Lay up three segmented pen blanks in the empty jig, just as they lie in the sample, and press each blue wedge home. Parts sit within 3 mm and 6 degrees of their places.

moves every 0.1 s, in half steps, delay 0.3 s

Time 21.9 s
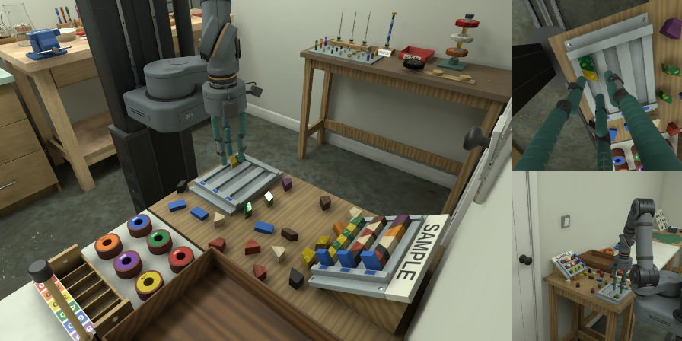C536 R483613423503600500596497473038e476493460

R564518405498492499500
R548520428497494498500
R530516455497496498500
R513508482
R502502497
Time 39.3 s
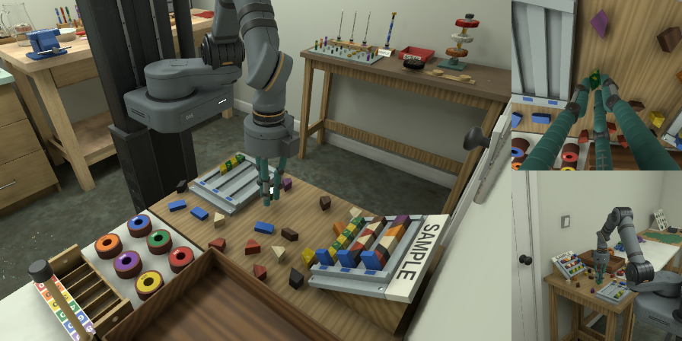C536 R505619390501600500598499520021e490507432

R500508500
R500522500499500502500
R502528501
R502522501499500502500
R500512500
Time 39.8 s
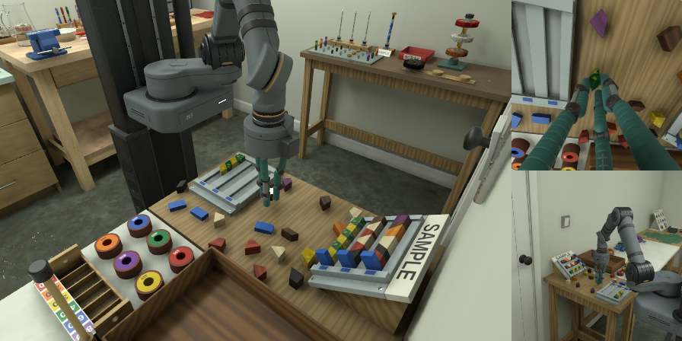C536 R505620389501600500598499519021e490507432

hold
hold
R501500498500500500517
hold
hold
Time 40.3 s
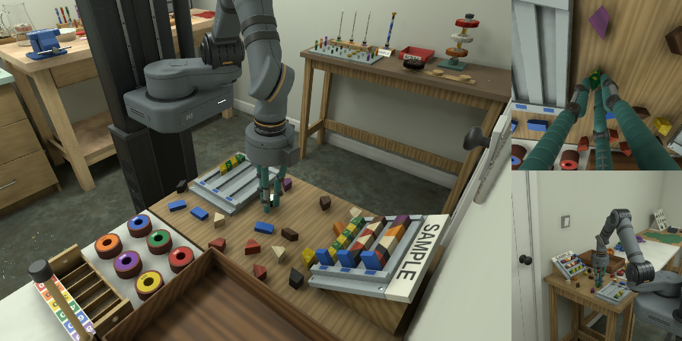C536 R505624390500600499598500519021e492509430

hold
hold
hold
hold
hold
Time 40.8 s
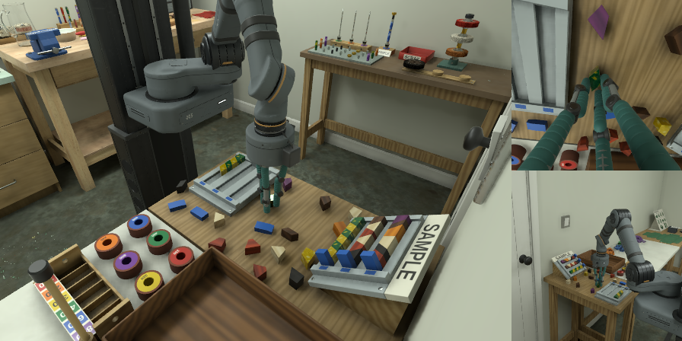C536 R506624389500600499598500519021e492509430

R500498500
R500490500
R499478502
R499468502
R500466500500504500500
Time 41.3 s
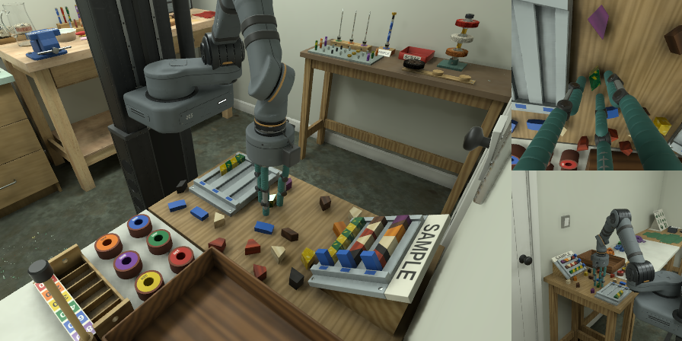C536 R506624389500600499598500519038e492509430

R499478502500522500500
R498492503500544500500
R496498507501570498500
R495498509499590497500e495502513
R495500509501598498500e494504517
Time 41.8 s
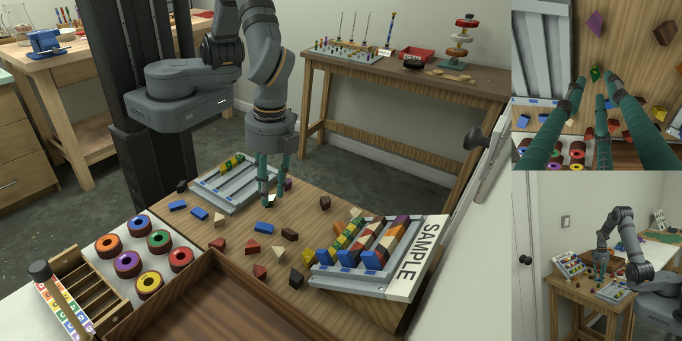C536 R505617390500600499599500512038e491506434

R495500509500596500500
R496502507500580500500
R498504503500556500500
R498502503500530500500
R499500502500510500500
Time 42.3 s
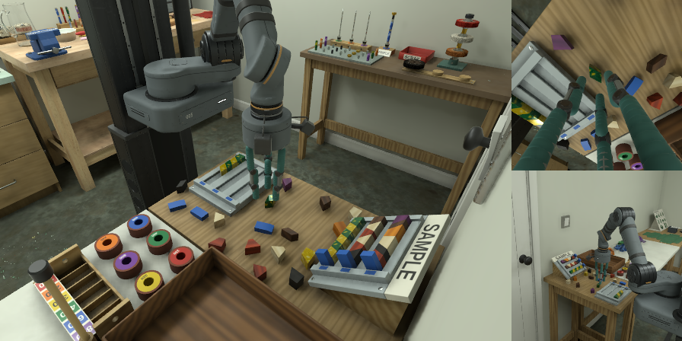C536 R504617392500600499572499431038e489506436

hold
hold
R503516499
R503530499
R503530499
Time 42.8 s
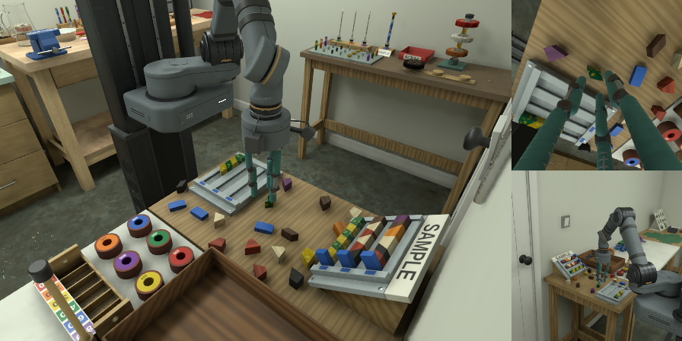C536 R504617393500600499557499418038e489506437

R500520500
hold
R500502500
hold
hold
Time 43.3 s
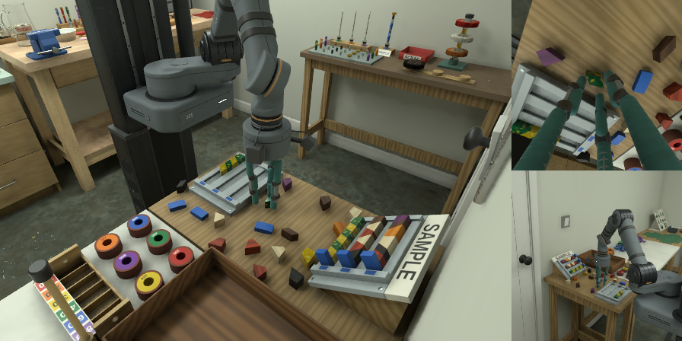C536 R504623393500600499557499418038e490509435

R500500500500498500485
hold
R500500500500500500500
hold
hold
hold
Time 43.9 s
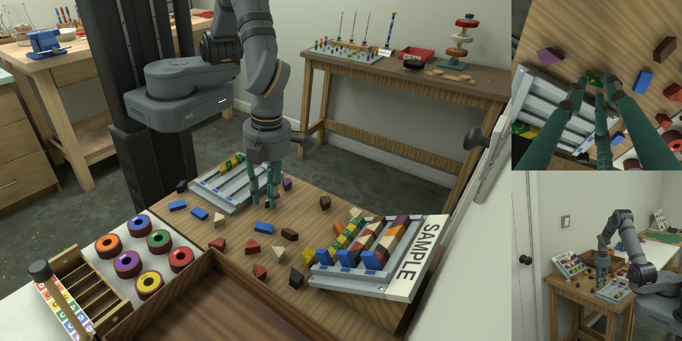C536 R504623392500600499558499419031e490509434

R500496500500500500496
R500486500
R500474500
R500462500500502500500
R496456502500500500500
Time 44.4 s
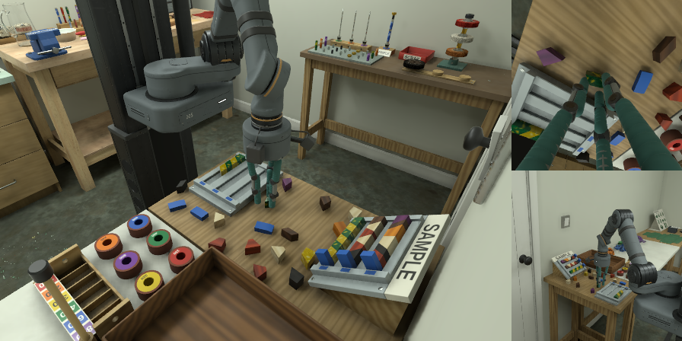C536 R504623392500600499558499418026e490509435

R479464515500488500500
R456476530502474501500
R427482547502458501500
R406488563502446501500
R398496569500440500500
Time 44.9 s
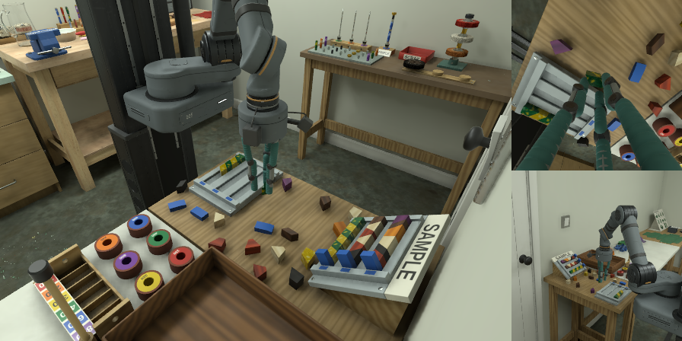C536 R502614394501600498561498421026e488504440

R402502567502442501500
R421510553502454504500e465494531
R443514536502466504500
R469510521501480503500
R489504507
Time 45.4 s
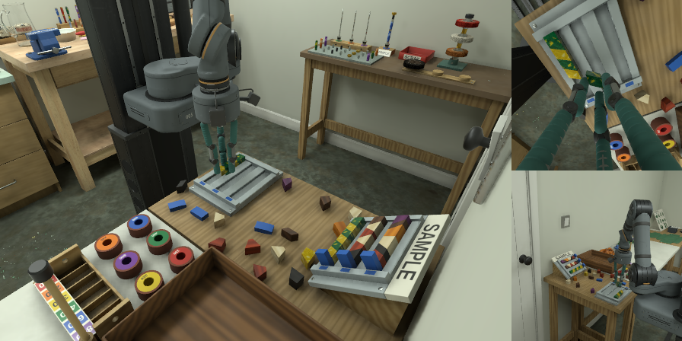C536 R476611411503600498592497462026e475495453

hold
hold
R501518498503502499500
R502534501503504499500
R501534498
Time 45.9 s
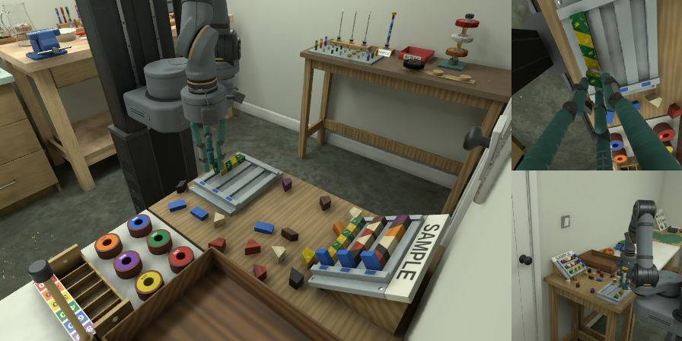C536 R471613415501600499596498474026e472495455

R502524501
R502514504
R504510505
hold
hold
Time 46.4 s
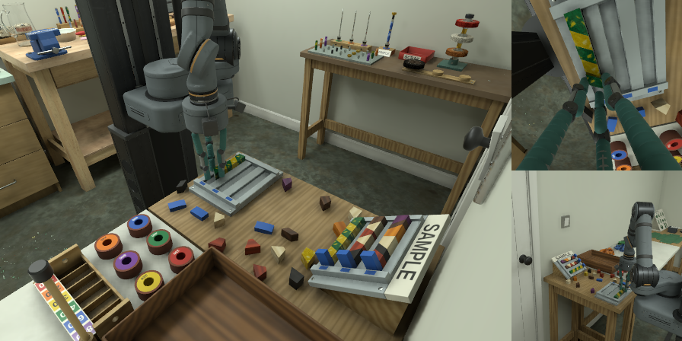C536 R471620415502600500596498472026e472498450

hold
R500500500501500498513
hold
R500500500500500500500
hold
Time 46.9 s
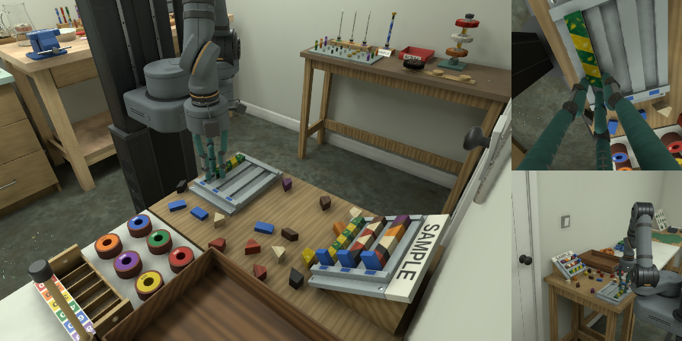C536 R471620416502600500596498472027e472498450

hold
hold
R500494500
R501486498
R501478498
R500472500
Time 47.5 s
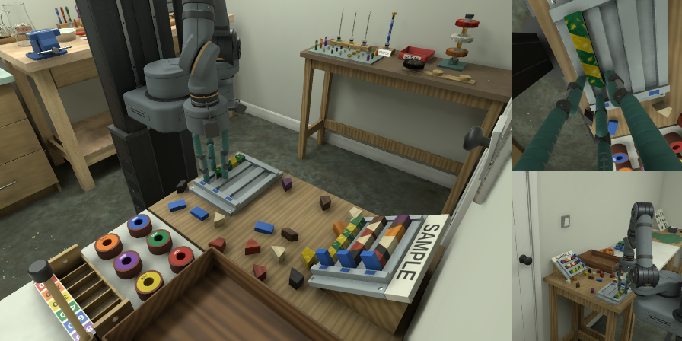C536 R471620416502600500596498472040e472498450

R509474489500510500500
R525484471500524500500
R543492444501542503500
R562496420502560501500
R574498407500572500500
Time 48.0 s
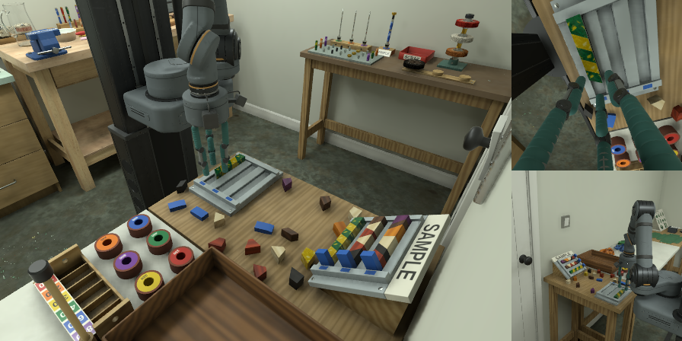C536 R472614415502600500595498469040e472496453

R578500405498576499500
R577502406498576499500
R575504405498576499500
R577508404497574498500e540552433
R575510405497574498500
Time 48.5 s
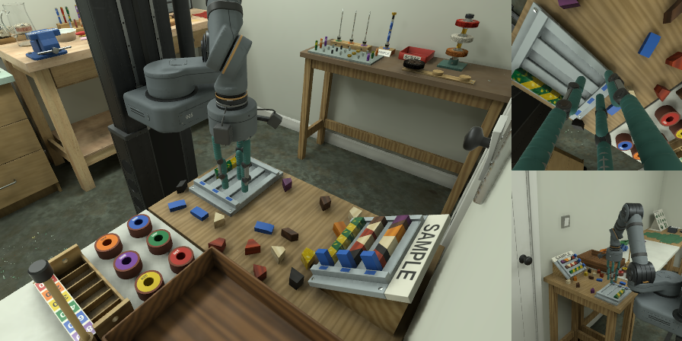C536 R489613394500600501563500423040e482502438

R577512406496576500500
R578516402497576501500
R569518413498568499500
R552516433497552498500
R534510460495532497500
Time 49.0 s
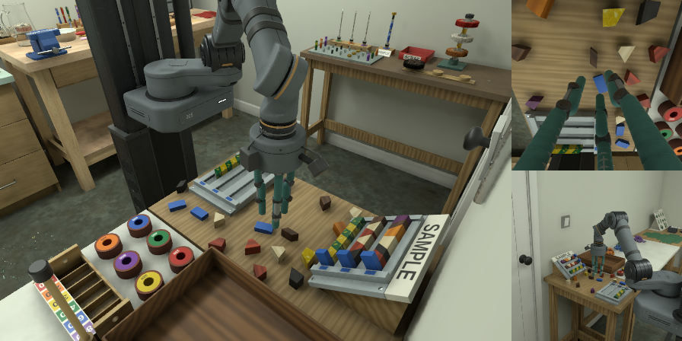C536 R510615368499600500497500400040e494515418

R515506483498512496500
R503502495499502497500
hold
hold
hold
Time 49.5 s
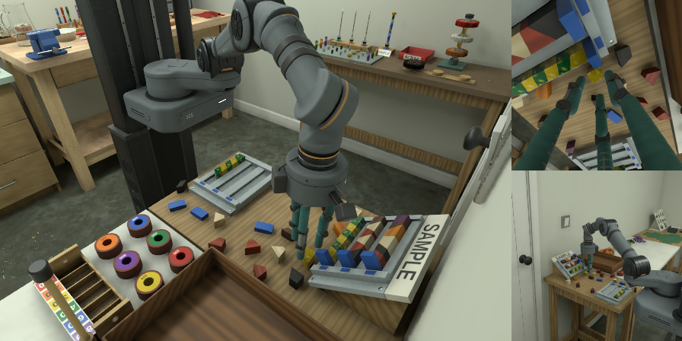C536 R522619353498600500457499410040e500527405

R499514502498498499500
R499528502
R502530501
R500522500
R500510500
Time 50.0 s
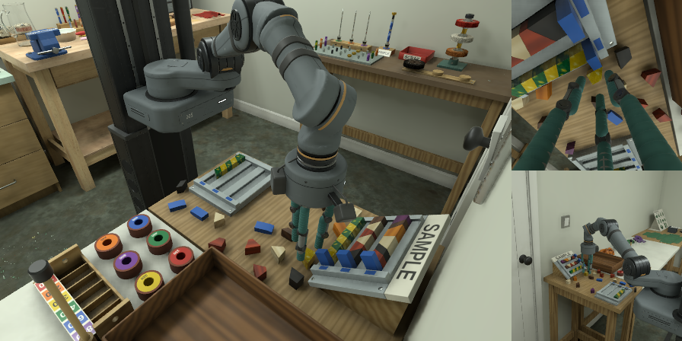C536 R522620353499600499458499409040e500528405

hold
hold
R500500500500500500488
hold
hold
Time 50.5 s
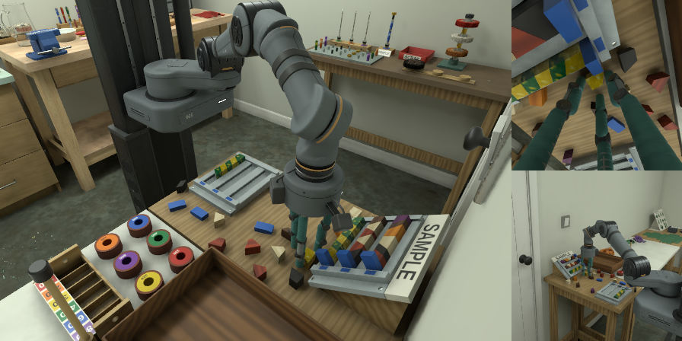C536 R522624353499600499458499409040e501530405

hold
R501494498
R501484498500500500497
R498472499500500500497
R499464502
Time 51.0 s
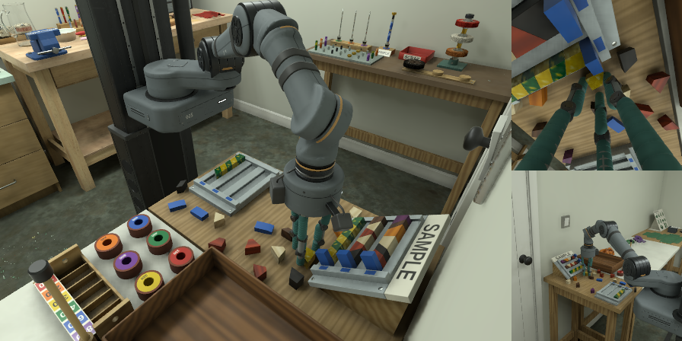C536 R522624353499600499458499409030e501530405

R499466509500488500500
R497478521500468500500
R492486540500442500500
R491490558500418500500
R489494568499402502500
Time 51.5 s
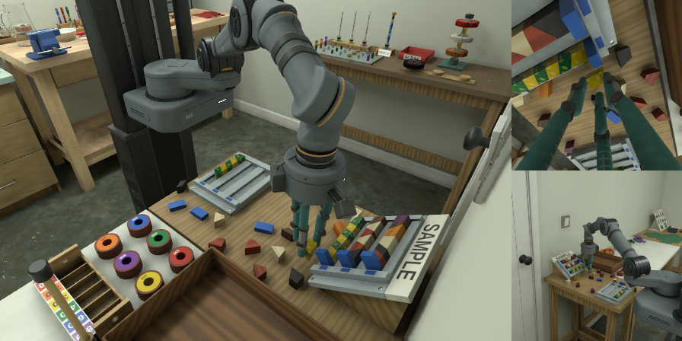C536 R522617353500600499461499408030e500526406

R490502571501398503500
R490508571502398501500e492472551
R488512570502398501500
R489514561502408501500
R492516549502428501500
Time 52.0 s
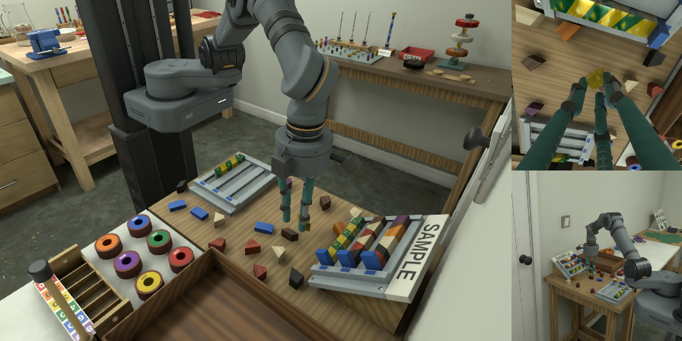C536 R519615369500600498537498407030e498515419

R495514527502456501500
R498506511
hold
R500500500
hold
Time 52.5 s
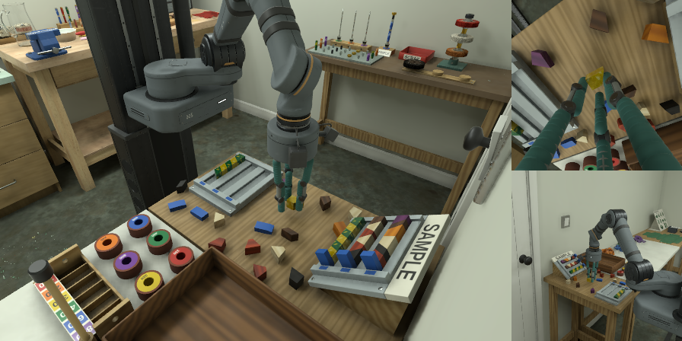C536 R517619383501600499590498456030e497510428

R500508500501500503500
R500522500501498503500
R502528501501498503500
R502522501
R500512500
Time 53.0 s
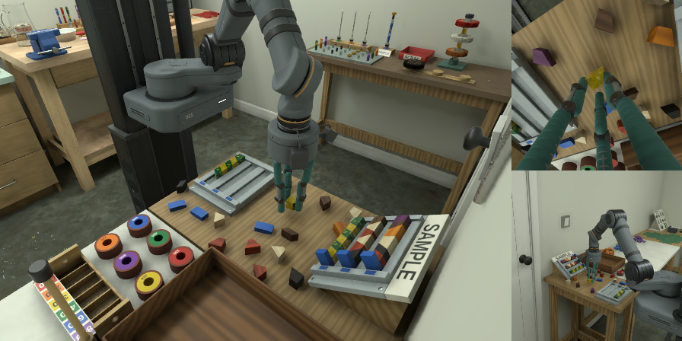C536 R517620384500600500590500457030e497511428

hold
hold
R500502500500500500508
hold
hold
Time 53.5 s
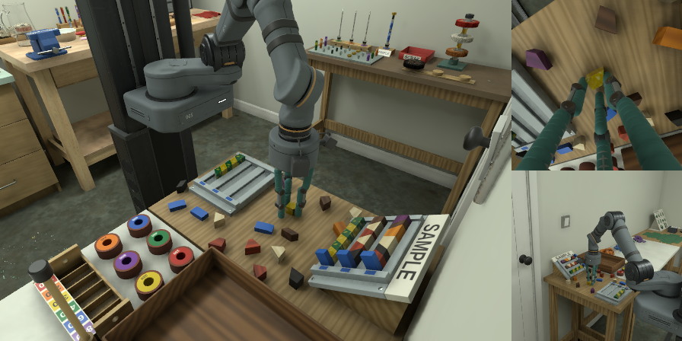C536 R517624384499600500591500458030e498513426

hold
R500494500
R501484498
R501472498
R500466500
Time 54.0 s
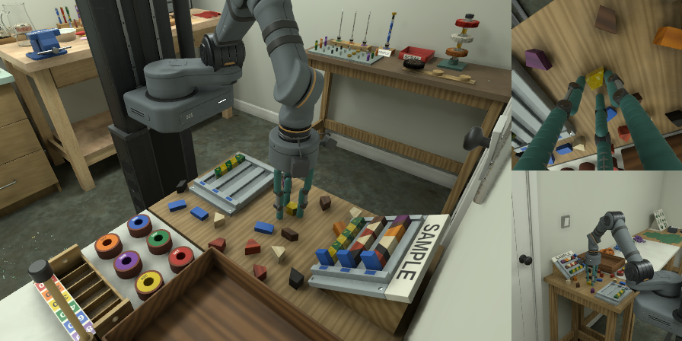C536 R517624384499600500591501458038e498513426

R502472501501510503500
R501484503502526504500
R501494505503548507500
R501496505504568509500
R501498505502578513500
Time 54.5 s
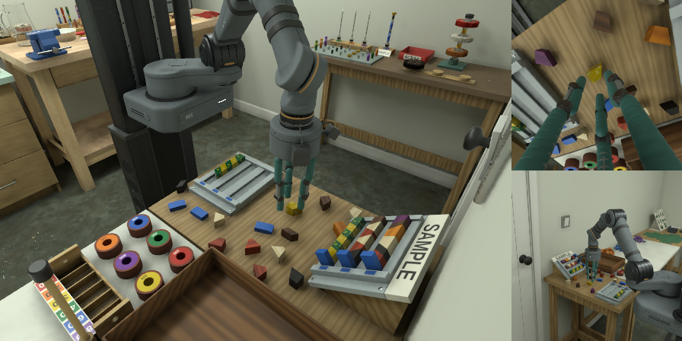C536 R517617384498600500588502453038e498510428

R501498505501582514500
R503500507500582516500
R503500507499582518500
R501502505498574515500
R500502504497556512500
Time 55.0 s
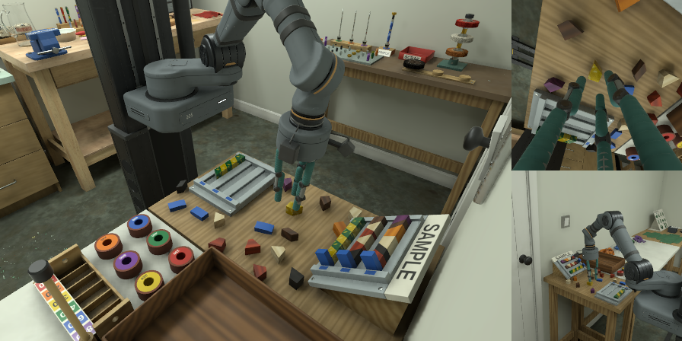C536 R518616385490599506538510408038e501513426

R500500504498536508500e506516501
R502500501
hold
hold
hold
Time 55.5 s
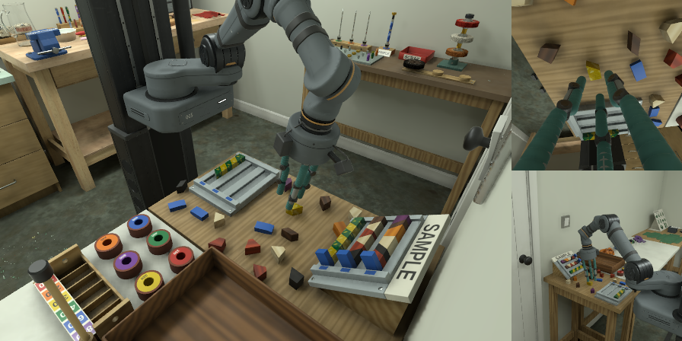C536 R518617387483598512486510402038e504517424

hold
R501514503
R501530503499502502500
R499530502
R500520500
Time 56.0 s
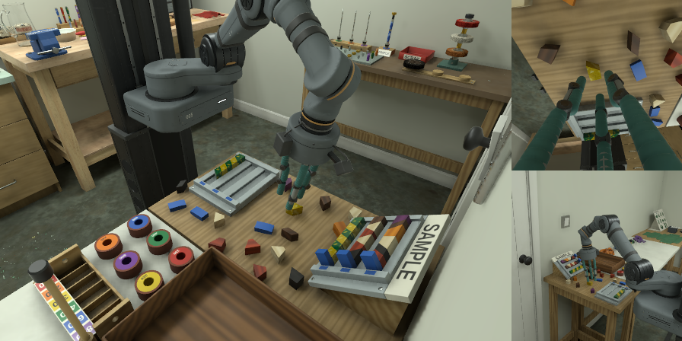C536 R518617387483598512486509401038e504518424

R500510500
hold
hold
R500500500500500500485
hold
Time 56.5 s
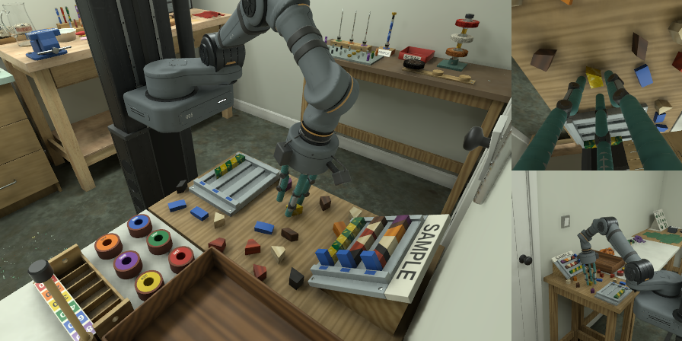C536 R518623387482598512485509402038e506521423

hold
hold
hold
hold
R500498500500500500495
R500486500
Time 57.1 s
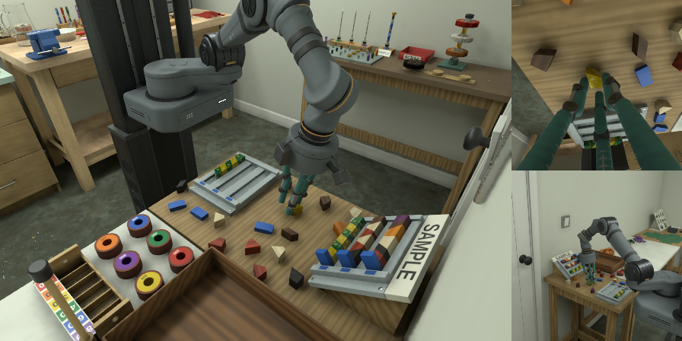C536 R518623387482598512485509402027e506521423

R500472500
R500462500
R495458501500496500500
R474466512501478498500
R448476525500456496500
R418482539500430493500
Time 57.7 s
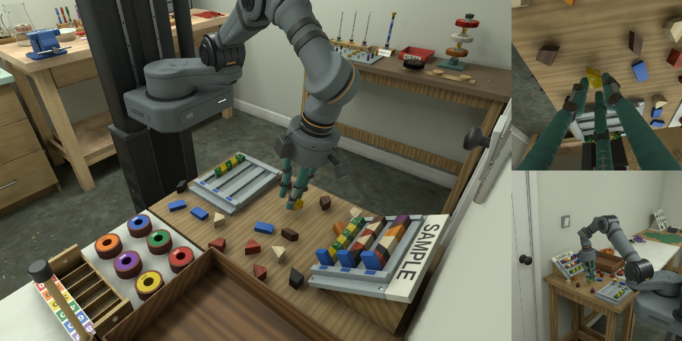C536 R518617387482598511485509402026e505518424

R396484549499412495500
R386490553497404498500
R385496555497402501500
R385502555499402506500
R389506552499404509500
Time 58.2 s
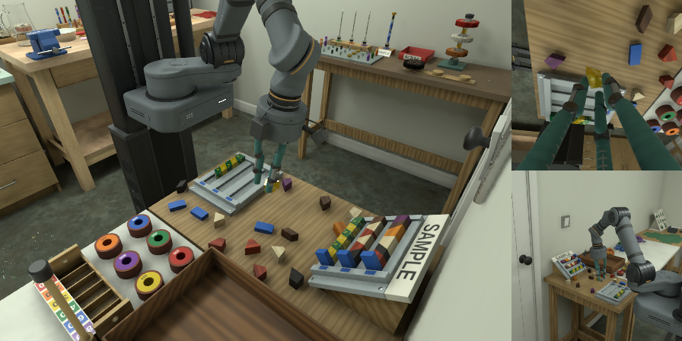C536 R501611395485599502535507407026e493505439

R409510543499422509500
R432512532499442509500
R465508516500468507500
hold
hold
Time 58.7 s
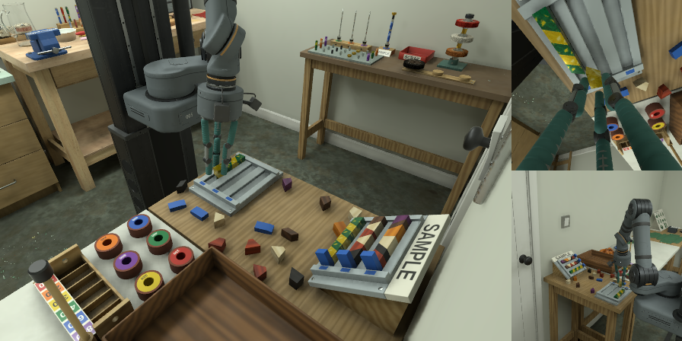C536 R472611409489598486594506466026e477494458

hold
R498500499
hold
R500510500
R500524500499500497500
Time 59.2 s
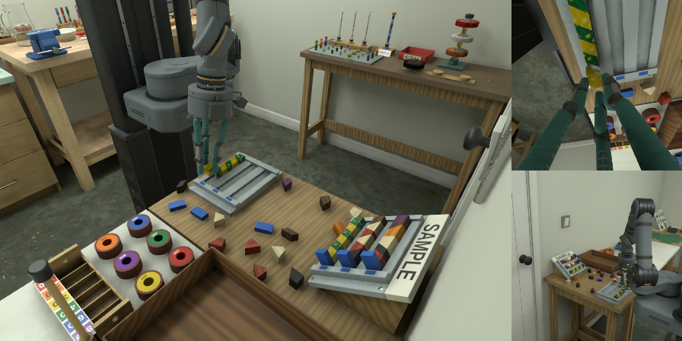C536 R468612411488598484598509480026e475493459

R500532500499498497500
R501528498
R502520501
R504510505
hold
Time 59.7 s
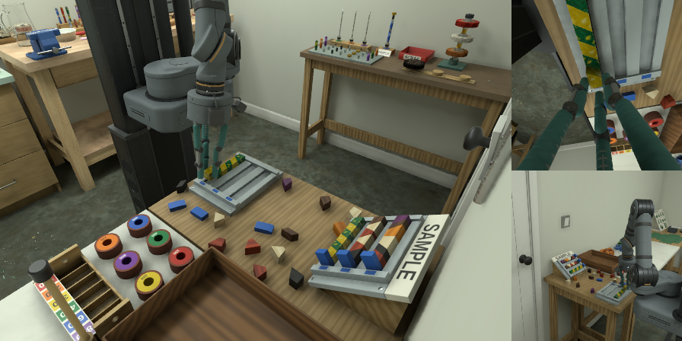C536 R467616411489598484598508480026e475495456

R501500503
hold
hold
R500500500500500500512
hold
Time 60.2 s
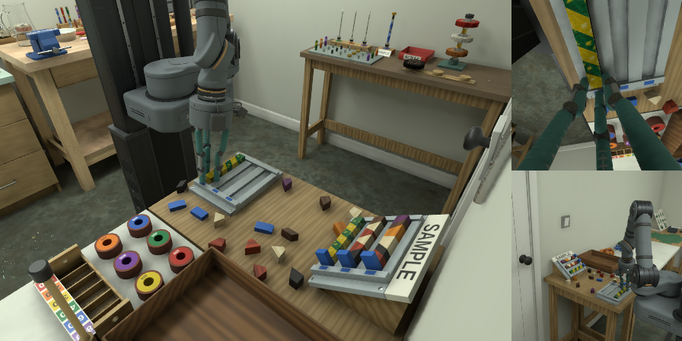C536 R468619411489598484598508481026e475496454

hold
hold
R500498500
R500492500
R500484500
R500476500
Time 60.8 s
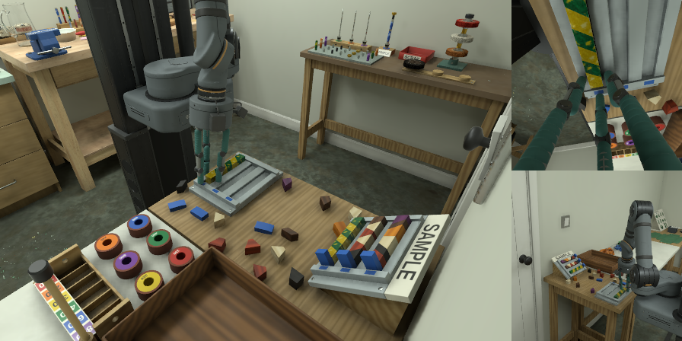C536 R468619411489598484598508481038e475496454

R505472499
R524478491503492499500
R547488484504484500500
R576494474507476500500
R601496467510468499500e537518473
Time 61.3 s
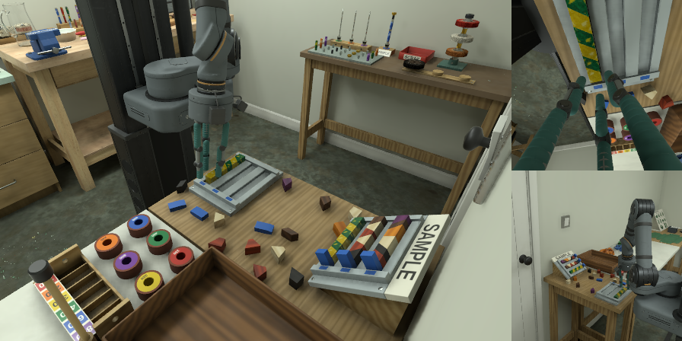C536 R468614411489598483598508481038e475494458

R609498463511464497500
R609500465511464497500
R610504464509466496500
R611506462508464495500
R611508462509464493500
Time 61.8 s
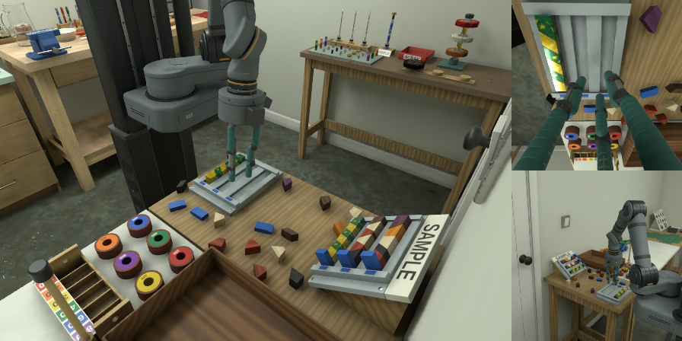C536 R490612404492599489599509506038e484497452

R610510464509464493500
R609514463509464493500
R606516463507466492500
R587516468504472493500
R562514479503480495500
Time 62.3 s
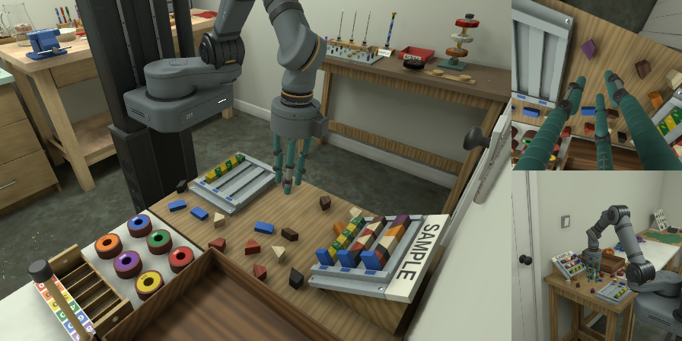C536 R520614394497600496592505539038e499505438

R532508489500488496500
hold
R499500497
hold
hold
